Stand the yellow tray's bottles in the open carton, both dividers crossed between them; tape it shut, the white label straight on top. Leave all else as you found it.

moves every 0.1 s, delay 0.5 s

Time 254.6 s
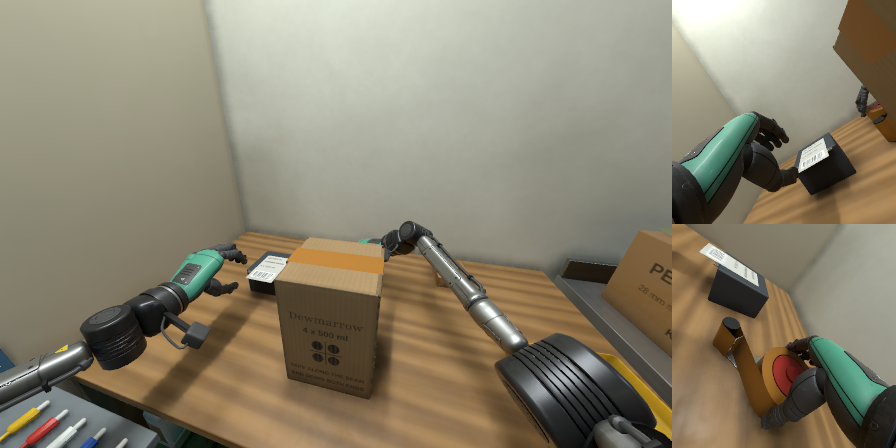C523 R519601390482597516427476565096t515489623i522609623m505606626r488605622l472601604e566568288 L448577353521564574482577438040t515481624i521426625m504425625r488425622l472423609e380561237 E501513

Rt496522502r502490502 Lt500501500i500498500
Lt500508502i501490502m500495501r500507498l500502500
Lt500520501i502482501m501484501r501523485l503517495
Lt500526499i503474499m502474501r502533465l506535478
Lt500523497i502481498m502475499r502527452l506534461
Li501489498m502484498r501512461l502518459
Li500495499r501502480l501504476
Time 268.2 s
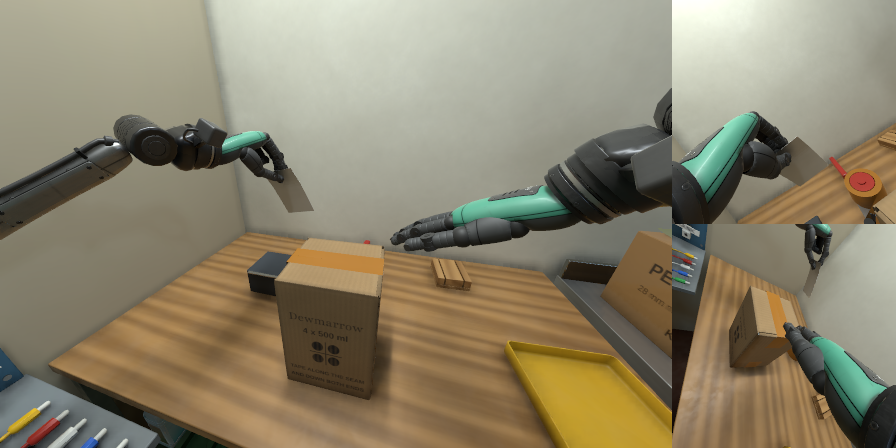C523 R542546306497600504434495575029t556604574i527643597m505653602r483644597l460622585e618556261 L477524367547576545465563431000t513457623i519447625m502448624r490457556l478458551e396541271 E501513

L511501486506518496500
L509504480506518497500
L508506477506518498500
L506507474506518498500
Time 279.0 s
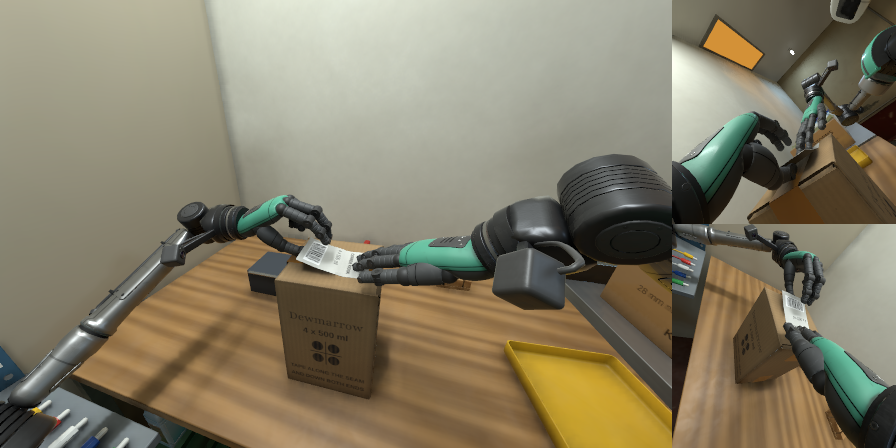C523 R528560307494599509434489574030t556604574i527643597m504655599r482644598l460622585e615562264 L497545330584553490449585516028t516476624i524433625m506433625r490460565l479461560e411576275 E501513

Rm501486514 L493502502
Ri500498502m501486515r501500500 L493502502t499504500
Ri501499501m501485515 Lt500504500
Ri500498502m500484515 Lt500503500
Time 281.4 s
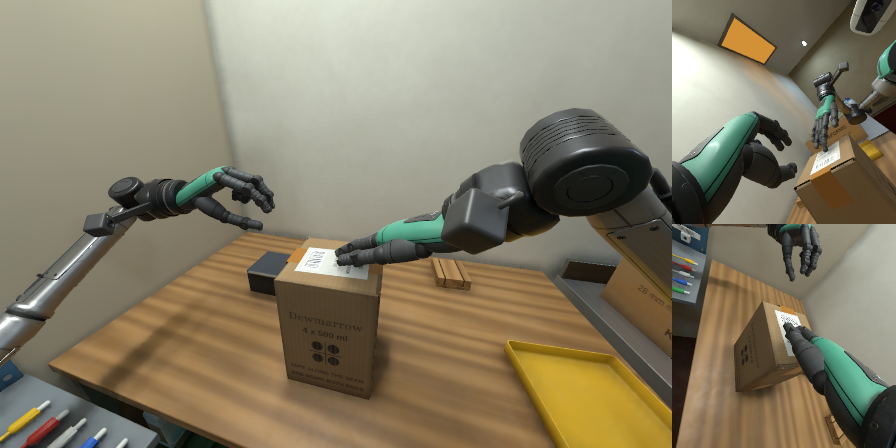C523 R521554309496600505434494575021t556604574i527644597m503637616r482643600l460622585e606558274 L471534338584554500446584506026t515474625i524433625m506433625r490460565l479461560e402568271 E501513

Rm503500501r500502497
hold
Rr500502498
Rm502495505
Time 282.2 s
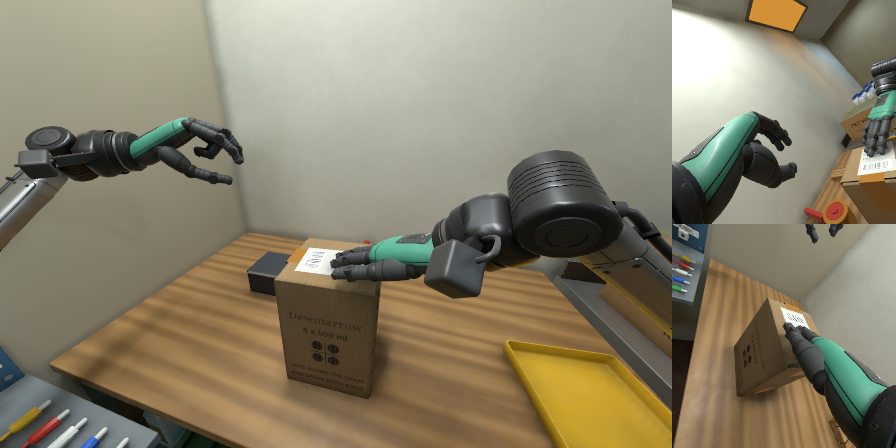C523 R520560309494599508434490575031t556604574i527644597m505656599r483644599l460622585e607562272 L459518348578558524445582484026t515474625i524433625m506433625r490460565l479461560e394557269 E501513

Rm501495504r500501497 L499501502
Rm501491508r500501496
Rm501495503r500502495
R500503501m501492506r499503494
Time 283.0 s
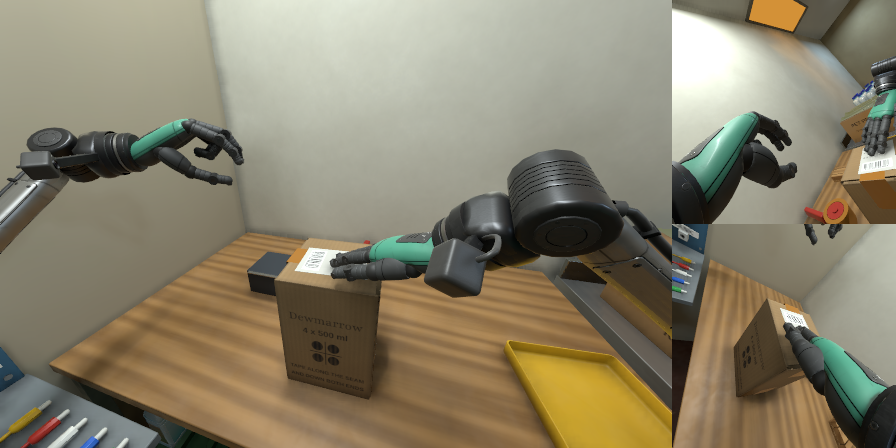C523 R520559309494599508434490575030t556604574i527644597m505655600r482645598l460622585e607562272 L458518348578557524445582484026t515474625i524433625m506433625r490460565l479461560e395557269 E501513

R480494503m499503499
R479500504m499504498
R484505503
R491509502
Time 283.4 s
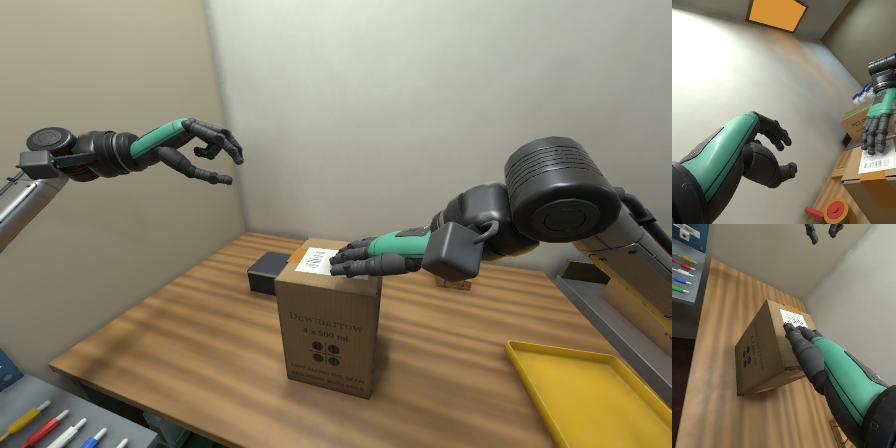C523 R519557309496600505434493575028t556604574i527644597m505651602r482647594l460622585e605560274 L458518348578557524445582484026t515474625i524433625m506433625r490460565l479461560e395557268 E501513

R497510501
R499511499
R500512499
R500510500
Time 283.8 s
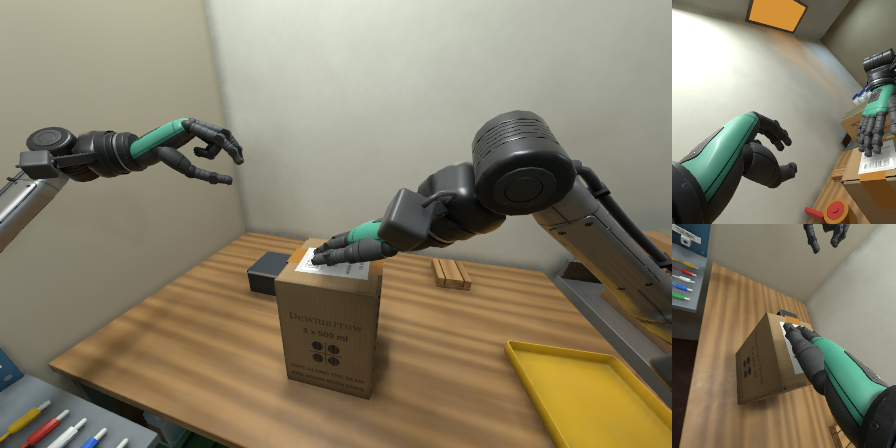C523 R513554310497600504434495575029t556604574i527644597m505653602r482645597l460622585e599557280 L458518348578557524445582484026t515474625i524433625m506433625r490460565l479461560e395557268 E501513

Rm500497504
R500506501m500496505
Ri500499501m500495506r500498502
Rm500494506
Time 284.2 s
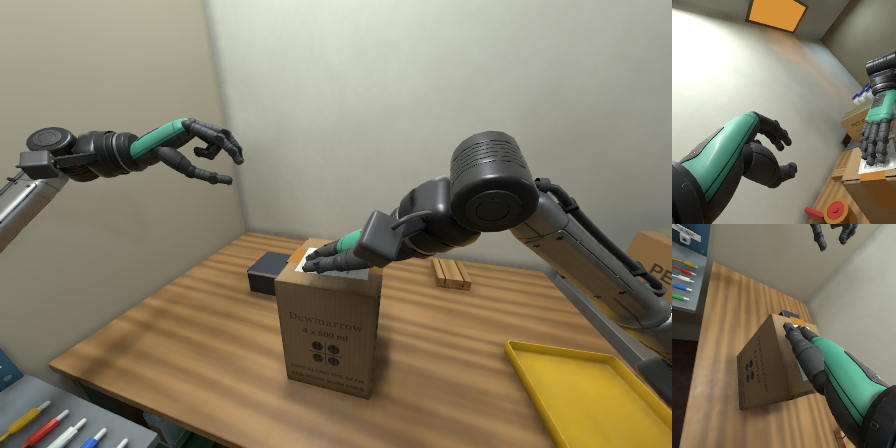C523 R510558310496600505434494575030t556604574i527644597m504655600r482645597l460622585e598559280 L458518348578557524445582484026t515474625i524433625m506433625r490460565l479461560e395557268 E501513

R500498501
R500487500i500498502m500494507r500498503
R503476500m500496505
R509469500499499500500i500500501m500498503r501500500
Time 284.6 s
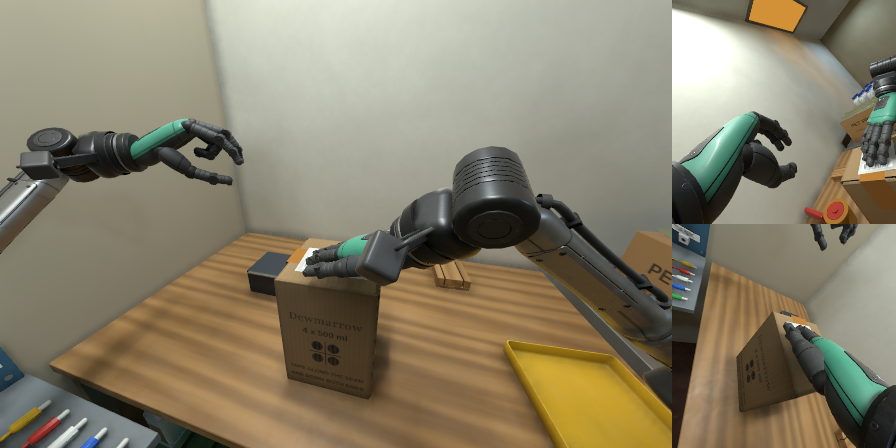C523 R510560311495600507434491575032t556604574i527645596m504657598r482646596l460622585e599561279 L458518348578557524445582484026t515474625i524433625m506433625r490460565l479461560e395557269 E501513

R521470499502497503500i500501499m500501499r500501499
R537476499504495505500m500502498
R548482499506494506500
R551484500506493507500
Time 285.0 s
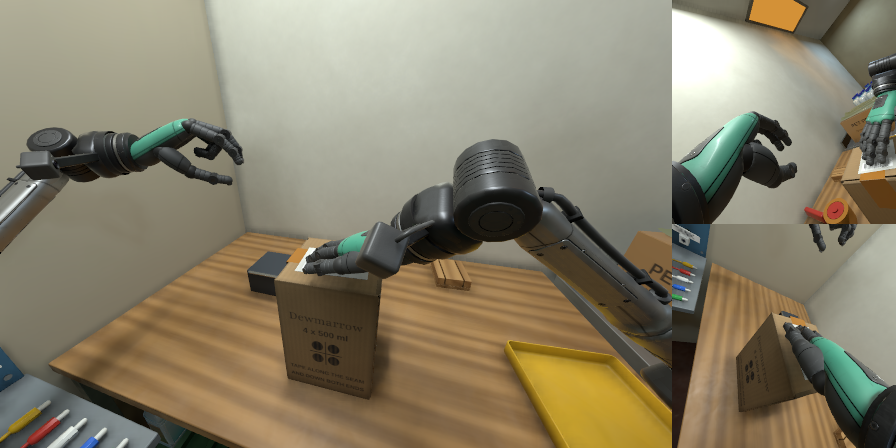C523 R510557310496600506434493575029t556604574i527644597m504653602r482644598l460622585e598559280 L458518348578557524445582484026t515474625i524433625m506433625r490460565l479461560e395557268 E501513

R550484500506493507500
R549484500506493507500
R549485500506494506500
R549485500506494506500
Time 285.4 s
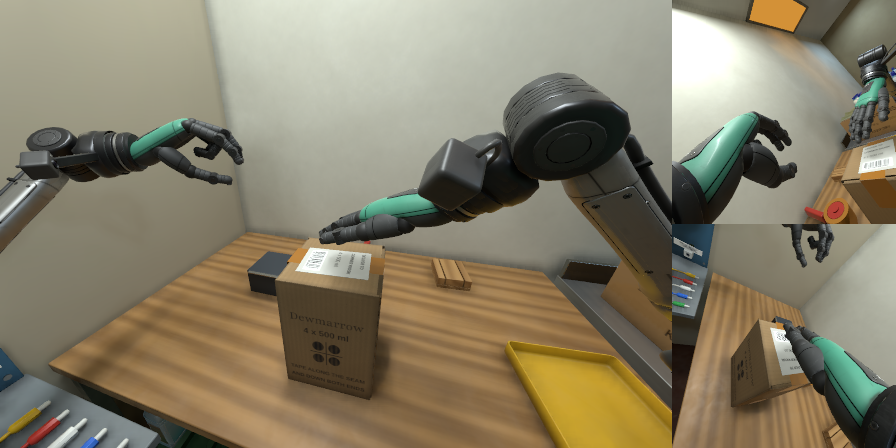C523 R519546311492599508431489572029t556604574i527643597m504652603r482645597l460622585e603556278 L458518348578557524445582484026t515474625i524433625m506433625r490460565l479461560e395557268 E501513

R549485500506493507500
R550485500505493507500
R539488500504495505500
R519494500
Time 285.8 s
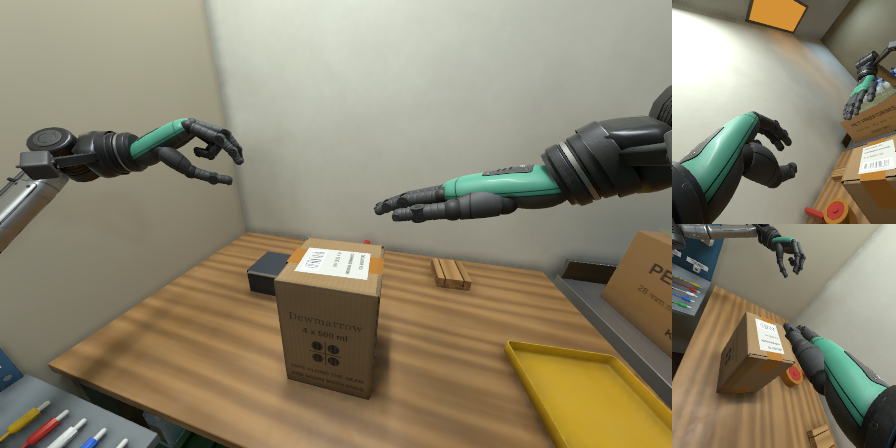C523 R539539311480597516426475563029t556604574i527644597m504653602r482645597l460622585e617560262 L458518348578557524445582484026t515474625i524433625m506433625r490460565l479461560e395557268 E501513

hold
hold
hold
hold
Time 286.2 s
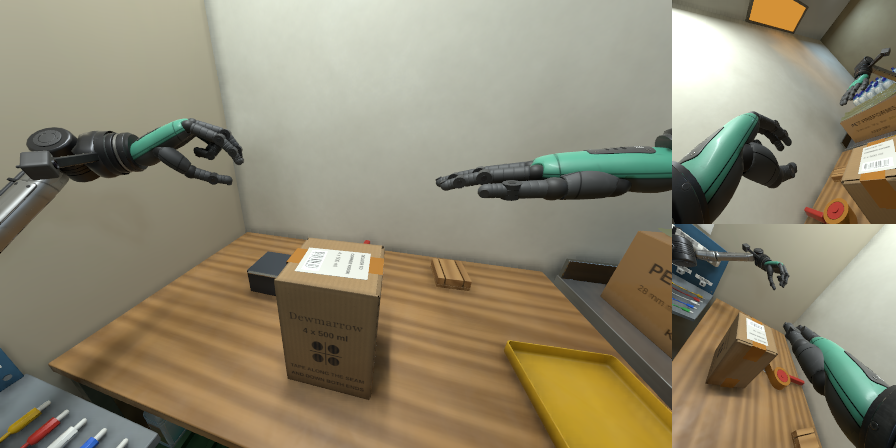C523 R559532312468592522424462552029t556604574i527644597m504653602r482645597l460622585e623564250 L458518348578557524445582484026t515474625i524433625m506433625r490460565l479461560e395557268 E501513

hold
hold
R500500500
hold
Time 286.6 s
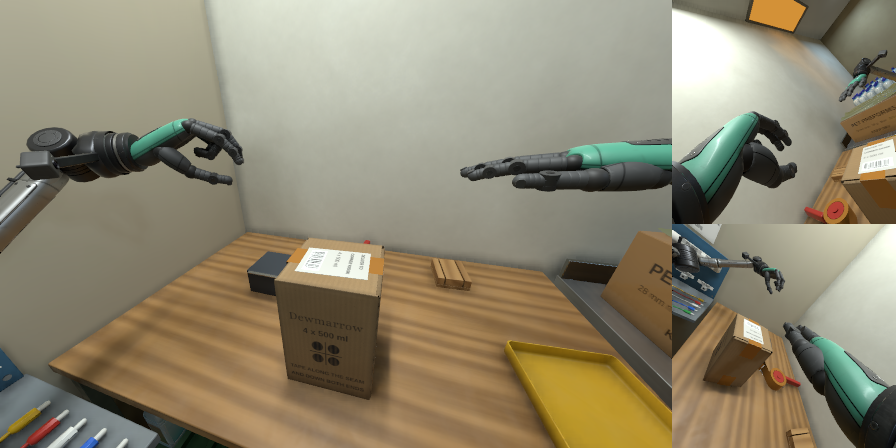C523 R564530312466591523424459550029t556604574i527644597m504653602r482645597l460622585e623565249 L458518348578557524445582484026t515474625i524433625m506433625r490460565l479461560e395557268 E501513

hold
R500500500
hold
hold
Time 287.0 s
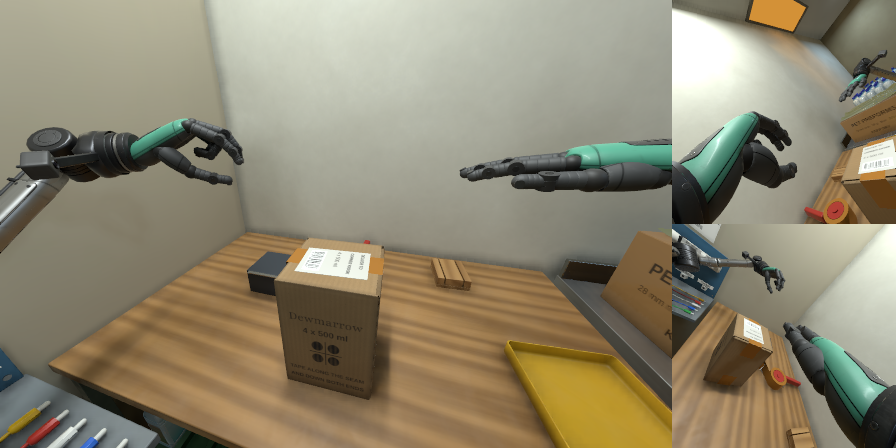C523 R564531312467591523424460550029t556604574i527644597m504653602r482645597l460622585e623565249 L458518348578557524445582484026t515474625i524433625m506433625r490460565l479461560e395557268 E501513

hold
hold
hold
hold
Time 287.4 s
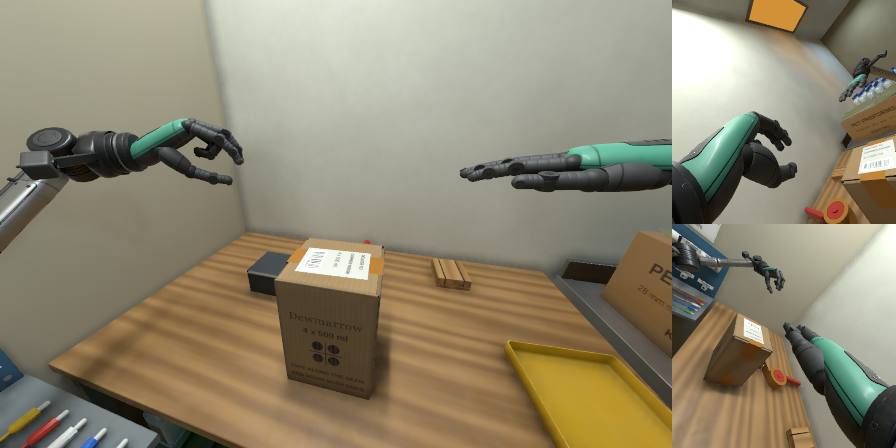C523 R564531312467591523424460550029t556604574i527644597m504653602r482645597l460622585e623565249 L458518348578557524445582484026t515474625i524433625m506433625r490460565l479461560e395557268 E501513

hold
hold
hold
hold
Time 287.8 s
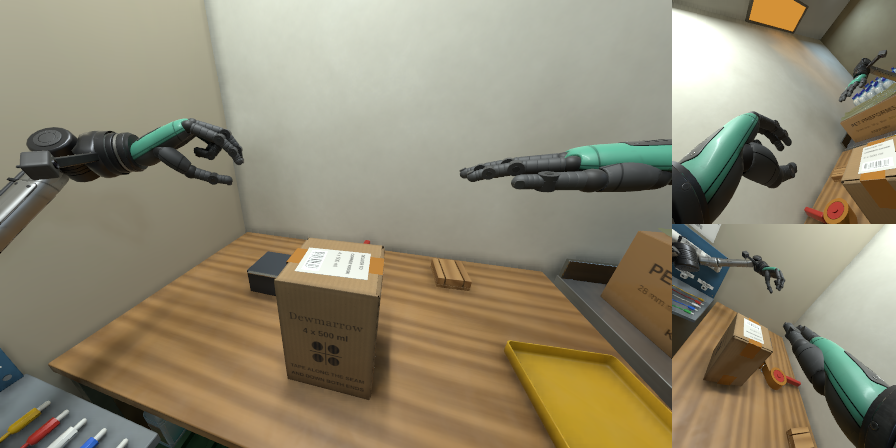C523 R564531312467591523424460550029t556604574i527644597m504653602r482645597l460622585e623565249 L458518348578557524445582484026t515474625i524433625m506433625r490460565l479461560e395557268 E501513

done
